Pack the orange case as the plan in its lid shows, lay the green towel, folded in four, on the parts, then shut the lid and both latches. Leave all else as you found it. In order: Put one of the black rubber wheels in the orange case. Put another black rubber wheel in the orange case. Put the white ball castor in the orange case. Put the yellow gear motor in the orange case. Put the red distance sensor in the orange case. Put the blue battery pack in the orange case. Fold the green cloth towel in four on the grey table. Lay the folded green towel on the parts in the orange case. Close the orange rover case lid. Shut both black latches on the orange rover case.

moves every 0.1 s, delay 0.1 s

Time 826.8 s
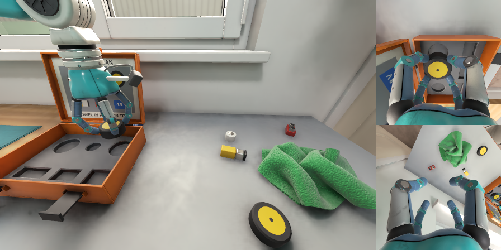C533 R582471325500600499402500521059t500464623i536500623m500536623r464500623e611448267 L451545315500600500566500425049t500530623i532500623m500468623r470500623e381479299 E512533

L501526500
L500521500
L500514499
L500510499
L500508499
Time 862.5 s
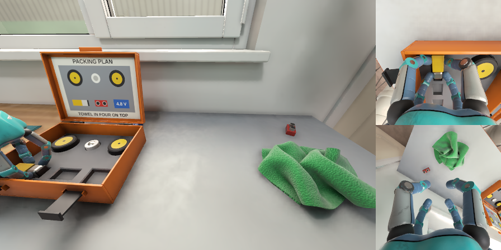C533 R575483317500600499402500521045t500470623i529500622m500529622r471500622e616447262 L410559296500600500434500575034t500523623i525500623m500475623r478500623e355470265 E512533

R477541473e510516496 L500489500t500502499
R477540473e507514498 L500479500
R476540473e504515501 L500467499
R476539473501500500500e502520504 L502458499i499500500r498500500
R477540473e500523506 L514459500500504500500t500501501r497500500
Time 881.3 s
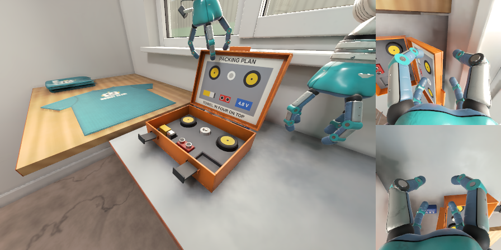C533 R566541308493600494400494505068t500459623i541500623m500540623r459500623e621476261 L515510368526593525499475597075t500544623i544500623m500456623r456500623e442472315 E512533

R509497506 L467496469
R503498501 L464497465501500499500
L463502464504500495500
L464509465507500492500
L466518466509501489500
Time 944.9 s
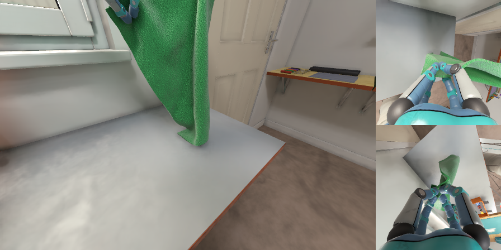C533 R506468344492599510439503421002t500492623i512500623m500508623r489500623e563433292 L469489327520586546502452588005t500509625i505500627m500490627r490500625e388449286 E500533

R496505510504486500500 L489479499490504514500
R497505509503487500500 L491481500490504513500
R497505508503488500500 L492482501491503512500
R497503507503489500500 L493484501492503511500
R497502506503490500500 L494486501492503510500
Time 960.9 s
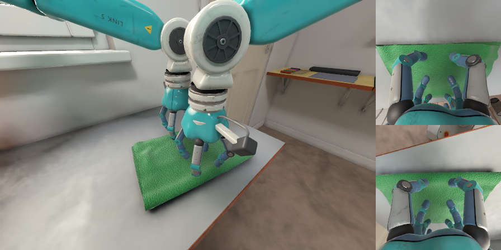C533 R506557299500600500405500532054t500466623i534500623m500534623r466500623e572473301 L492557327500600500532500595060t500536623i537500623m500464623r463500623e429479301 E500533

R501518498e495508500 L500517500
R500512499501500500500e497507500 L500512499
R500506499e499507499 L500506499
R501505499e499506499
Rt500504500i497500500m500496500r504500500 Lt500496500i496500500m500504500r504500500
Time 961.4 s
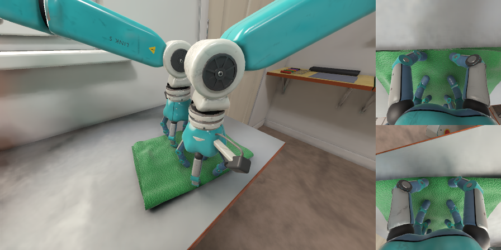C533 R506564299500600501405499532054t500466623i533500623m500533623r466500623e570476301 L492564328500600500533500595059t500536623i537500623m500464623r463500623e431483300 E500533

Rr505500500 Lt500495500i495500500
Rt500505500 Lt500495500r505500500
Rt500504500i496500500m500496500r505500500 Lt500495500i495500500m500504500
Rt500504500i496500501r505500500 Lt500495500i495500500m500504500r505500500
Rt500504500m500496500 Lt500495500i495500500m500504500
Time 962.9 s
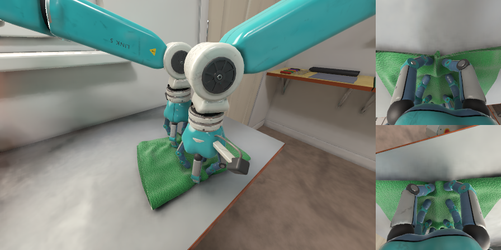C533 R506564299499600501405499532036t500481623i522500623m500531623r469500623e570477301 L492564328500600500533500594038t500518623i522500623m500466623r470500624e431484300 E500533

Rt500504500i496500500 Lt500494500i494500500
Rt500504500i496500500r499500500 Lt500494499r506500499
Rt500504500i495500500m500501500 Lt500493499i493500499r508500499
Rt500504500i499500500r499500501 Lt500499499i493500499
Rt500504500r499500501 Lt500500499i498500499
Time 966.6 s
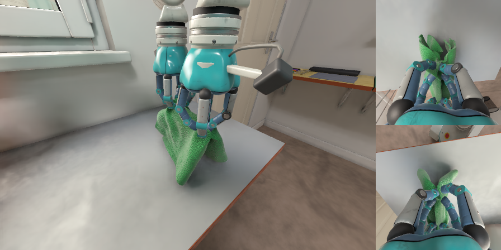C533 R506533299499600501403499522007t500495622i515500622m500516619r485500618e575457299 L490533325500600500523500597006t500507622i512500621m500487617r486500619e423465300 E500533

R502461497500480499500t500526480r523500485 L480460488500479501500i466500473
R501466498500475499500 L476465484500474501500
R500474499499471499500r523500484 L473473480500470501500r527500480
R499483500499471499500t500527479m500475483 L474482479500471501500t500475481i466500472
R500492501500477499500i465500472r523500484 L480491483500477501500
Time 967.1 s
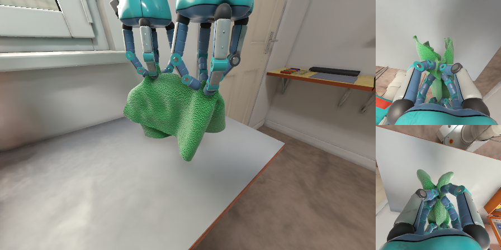C533 R505515299499600501401499483007t500494623i514500622m500515619r485500619e577449297 L480515317501600500484500599005t500506622i512500622m500488616r487500619e411452297 E500533

R501497500500485499500 L486497489500484501500r528500480
Rt500528478 Lm500517489
R503499498r523500484
hold
hold
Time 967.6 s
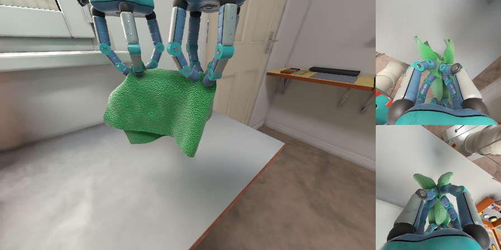C533 R504513300499600501408499461007t500494623i514500622m500514618r486500618e577450297 L476513312501600500462500592004t500506622i512500622m500488616r487500619e406450294 E500533

hold
B500500502
B499500507
B498500517
L495498499 B497500527
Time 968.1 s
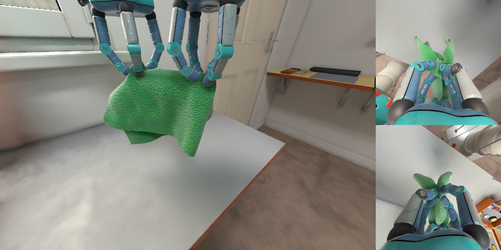C533 R504513300499600500408499461007t500494623i514500622m500514618r486500618e577450297 L476513312501600500462501592005t500506622i512500622m500488616r487500619e406450294 E500533

R502498497500499498500 B496501536
B495502543
Rm500477484 L495499502i465500471 B494503551
B493505559
B492507567
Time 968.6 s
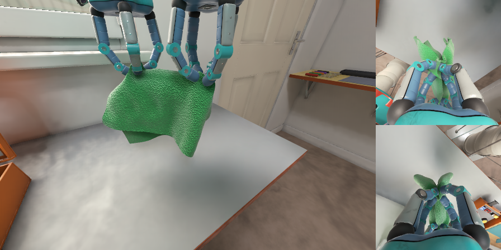C533 R504513300499600501408500460006t500494623i513500622m500513618r487500618e576450298 L475513312501600500462500592004t500506622i512500622m500488616r487500619e405450294 E500533

Lt500475480 B492509575
L495499501500498501500 B491511581
R502500499t500529477 L495499501 B489513584
Rt500530477 B488516588
B488518593
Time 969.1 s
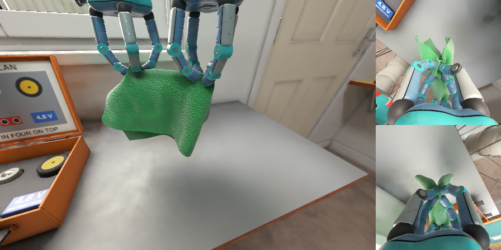C533 R504513300499600501408500460005t500493624i513500622m500512618r487500618e576450297 L475513312500600499461501592004t500506622i512500622m500488616r487500619e405450294 E500533

R502499499i466500472 Lm500517489 B487521595
Rm500478485 B487524595
Ri466500472 B488527595
L496499502 B488530591
Rt500531476i466500472 B488533586
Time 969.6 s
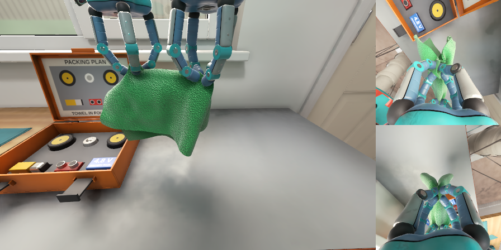C533 R504513300500600501408500460006t500493624i512500622m500512617r489500617e576450298 L475513312500600499460501592004t500506622i512500622m500488616r487500619e405450294 E500533

R503498498 B488536583
B490538584
B492540582
B495542572
Ri466500472 B497544566
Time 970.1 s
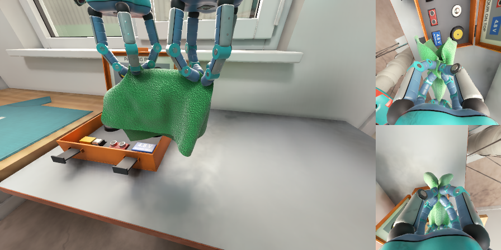C533 R503513300500600501408500460006t500493625i512500622m500512617r490500617e576450298 L474513312500600499460501592004t500506622i512500622m500489616r487500619e405450294 E500533

Rr519500486 L497498500501500500500 B500545555
B502547540
L497499502 B504549520
R504499499 L499499501
Rm500477484 L500498500
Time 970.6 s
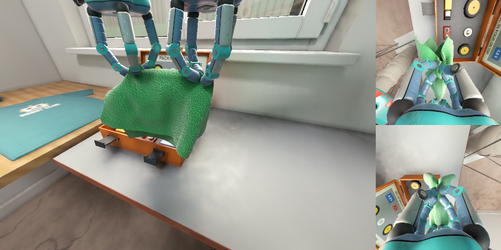C533 R503513300500600501408500460006t500492625i511500622m500512618r490500617e576450297 L474513312501600500461500592004t500506622i512500622m500489616r487500619e405450294 E500533

R504498497500500500500
hold
hold
hold
R502499498
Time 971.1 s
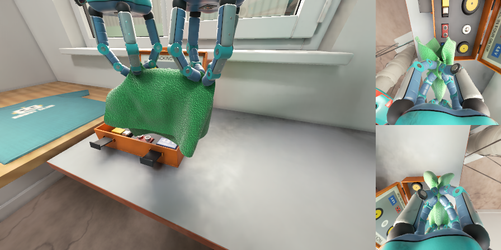C533 R504513300499600501408499461006t500492625i511500622m500512617r490500617e576450297 L475513312501600500461500592004t500506622i512500622m500489616r487500619e405450294 E500533

hold
hold
hold
R500499499500500500500 L500499499500500500500 B500500500
R500499500 L500499500
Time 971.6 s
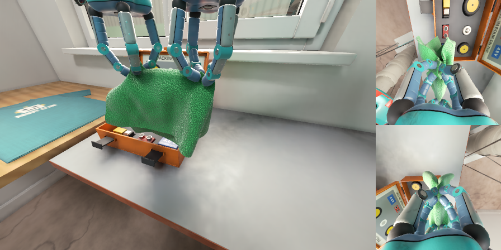C533 R504513300499600501408499461006t500492625i511500622m500512617r490500617e576450297 L475513312501600500461500592004t500506622i512500622m500489616r487500619e405450294 E500533

hold
R504497499500501500500t500532475 L502498499500501500500
R506499500500501500500 L504499501
R502498498 L500498499
R499498497 L497497498
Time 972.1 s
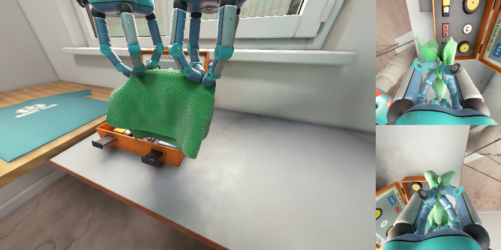C533 R504513300499600500408499462006t500492625i511500622m500512617r490500617e577450297 L476513312501600499462501592004t500506622i512500622m500489616r488500619e405450294 E500533

R499498499500499500500 L496498499501499500500
R500498500
R500498499 L498498500500499501500
hold
hold
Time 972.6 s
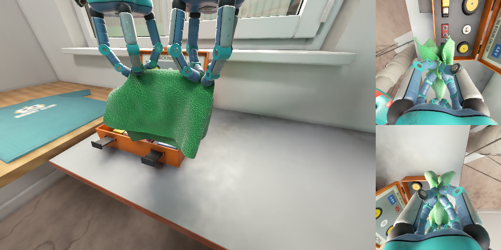C533 R504513300499600500408499461006t500492625i511500622m500512617r490500617e576450297 L475513312501600500461500592004t500506622i512500622m500489616r488500619e405450294 E500533

hold
hold
hold
hold
hold
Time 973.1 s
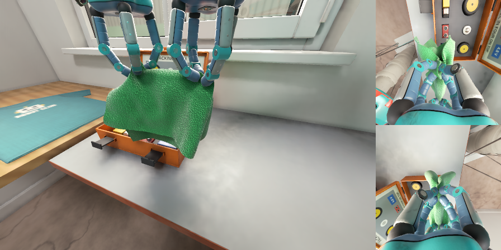C533 R504513300499600501408499461006t500492625i511500622m500512617r490500617e576450297 L475513312501600500461500592004t500506622i512500622m500489616r488500619e405450294 E500533

hold
hold
hold
hold
hold
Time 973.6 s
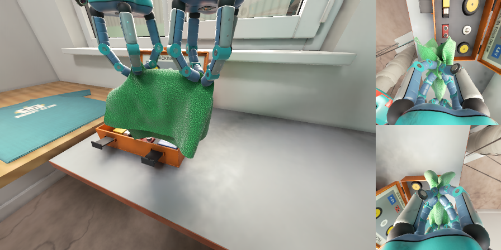C533 R504513300499600501408499461006t500492625i511500622m500512617r490500617e576450297 L475513312501600500461500592004t500506622i512500622m500489616r488500619e405450294 E500533

hold
hold
hold
hold
hold
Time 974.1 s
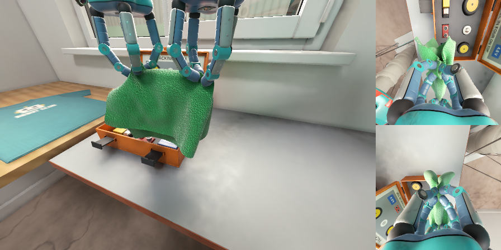C533 R504513300499600501408499461006t500492625i511500622m500512617r490500617e576450297 L475513312501600500461500592004t500506622i512500622m500489616r488500619e405450294 E500533

hold
hold
hold
hold
hold
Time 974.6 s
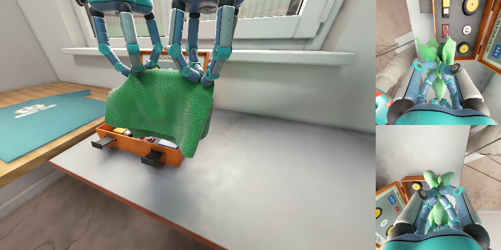C533 R504513300499600501408499461006t500492625i511500622m500512617r490500617e576450297 L475513312501600500461500592004t500506622i512500622m500489616r488500619e405450294 E500533

hold
hold
hold
hold
Lm500517489
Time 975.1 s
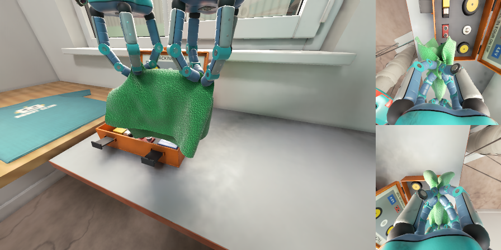C533 R504513300499600501408499461006t500492625i511500622m500512617r490500617e576450297 L475513312501600500461500592004t500506622i512500622m500489616r488500619e405450294 E500533

hold
hold
hold
hold
hold
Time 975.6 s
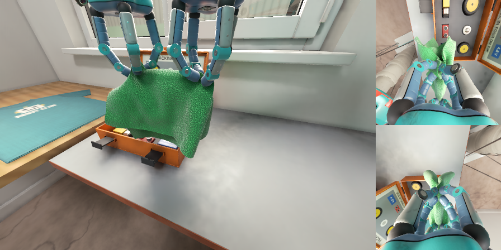C533 R504513300499600501408499461006t500492625i511500622m500512617r490500617e576450297 L475513312501600500461500592004t500506622i512500622m500489616r488500619e405450294 E500533

hold
hold
R497498507503499498500 L495498508503500499500
R493498518506499497500 L491498518506499497500
R488498528510499496500 L486499528510499496500
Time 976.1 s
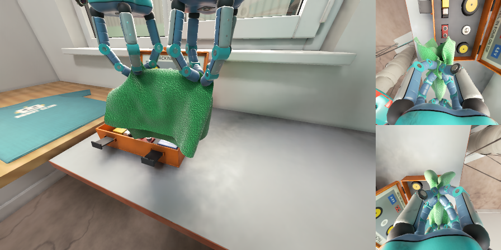C533 R503513302499600502408500461006t500492625i511500622m500512617r490500617e575450298 L475513313501600502461499592004t500506622i512500622m500489616r488500619e404450294 E500533

R486498535512499495500r519500486 L483498535512499496500
R484498538513499495500 L482497539513499495500
R483497539514499495500 L482498540514499495500
R484498540514499494500e469497497 L482498540514498495500
R485498541514499494500m500478485e469498496 L483498539514498495500
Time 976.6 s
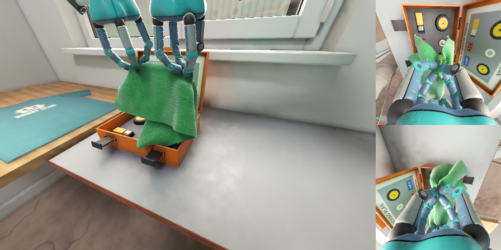C533 R495513321507597522409516461006t500492625i511500622m500511617r490500617e562449298 L467513332509597522459484590003t500506622i512500622m500489616r488500619e396452291 E500533

R492500541515499494500 L489501540515499494500
R500504541517500494500 L497504541516500494500
R508510539516500494500 L506510539516500495500t500475480e504514505
R511516534514500494500 L510517534515499495500e508516507
R508527519509500496500 L507527519
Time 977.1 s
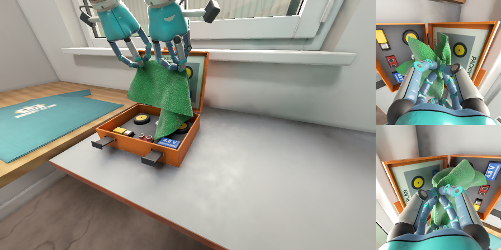C533 R493516343517587547412535467005t500493625i511500622m500511617r490500617e551451297 L464516354518587547455465582003t500506622i512500622m500489616r487500619e394458291 E500533

R502535503 L500535503503500499500
R495533485498500501500 L494532485498500501500
R491526471494500502500 L489526471495500502500
R488521463492500503500e496508500 L486520464493500503500e490504495
R487519462492500503500 L485520463491500503500e487502493
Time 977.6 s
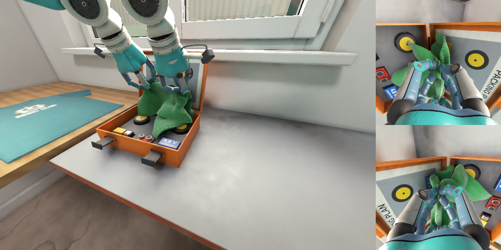C533 R492532342518585549413537468005t500493625i511500622m500511617r490500617e548461297 L463532353518585550455463581003t500506622i512500622m500489616r487500619e393467292 E500533

R488520465490500503500 L486520465490500503500e489504494
R488524466489500504500 L486524466489500504500e491505495
R490527470487500505500 L488526470488500505500
R492527475487500505500 L490527475486500506500
R495523483488500504500 L493524483488500505500
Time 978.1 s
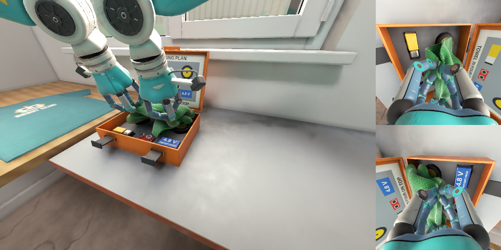C533 R485544324512594532411524462005t500493625i511500622m500511617r490500617e546467298 L456544335513594533457475587003t500506622i512500622m500489616r487500619e388469289 E500533

R498516491491500503500t500531476 L496515491491499503500t500475481i466500472
R500508496495500502500t500519486i478500484m500487493r510500494 L498507496495499502500t500486489i476500483m500508496r517500489
Rt500496496i502500497m500507502r491500503 Lt500510499i501500497m500491504r496500500
Rt500475499i521500501m500521505r477500506 L499499499t500523501i520500501m500478507r480500504
Rt500476499i524500501m500524505r474500506 Lt500529501i523500501m500476507r477500504
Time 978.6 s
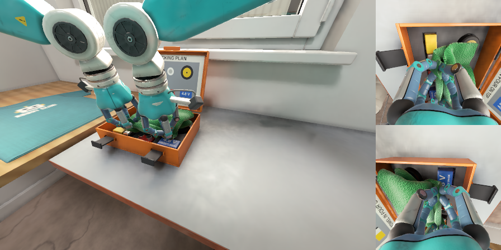C533 R483552319507598520410515460008t500491624i512500622m500513618r489500617e547474298 L455552330507598520458485589006t500507622i513500622m500488617r486500619e390472290 E500533

Rt500474499i522500501r478500504 Lt500524501i522500501m500481504r480500503
Rt500490499i510500500m500509501r489500501 Lt500510500i510500500m500492501r491500501
Rt500497500m500502500r494500501 Lt500502500i503500500m500498500r498500500
Ri500500501
Lt500499500
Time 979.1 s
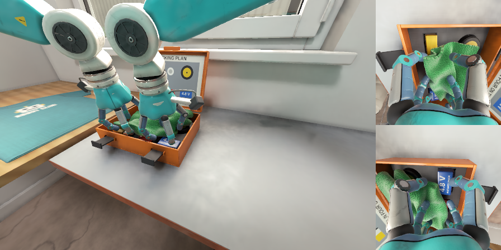C533 R484552319507598519410515460058t500464623i535500623m500535623r464500623e547474298 L454552330507598520458485589058t500536623i535500623m500465623r465500623e390472290 E500533

Rt500501500r499500500
R499497498i499500500 L500497498
R499496497r501500500 L499496497
R498495496 L499495496
R499495496r502500500 L499495496
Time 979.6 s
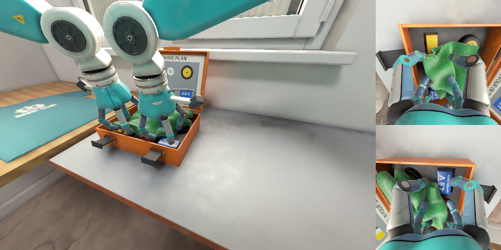C533 R483552318507598520410515460057t500465623i535500623m500535623r463500623e547474298 L454552329507598520458485589057t500535623i535500623m500465623r465500623e389472290 E500533

R499495495 L499495496
R499495496t500497500i503500500m500503500r498500500 L499496496t500503500i503500500m500498500r497500500
L499497497
Lt500502500i502500500
R500499499m500501500 L500498499
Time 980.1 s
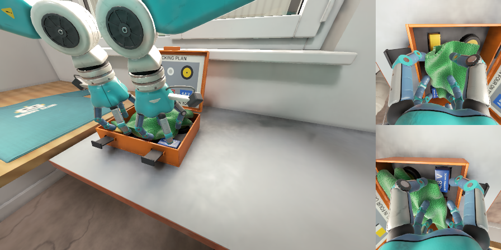C533 R483550317507598520410515460060t500463623i537500623m500537623r463500623e547473298 L454550328507598520458485589060t500537623i537500623m500464623r464500623e388471290 E500533

hold
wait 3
R500490499 L500489499
R500480498 L500478499
R504469497e507478501 L498466502499500500500
R509464494499500501500 L494458505498500501500
